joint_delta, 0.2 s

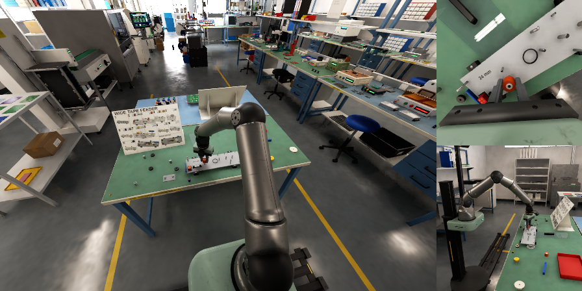R joints 10 50 27 91 -28 46 58, 606 88 870, 0 1 -100, -50 -87 0, 26. Torso joints 550. Base. Camera 13 132 1565, 70 -16 -70, -22 -98 0

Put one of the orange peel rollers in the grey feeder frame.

R499502499500499498500474
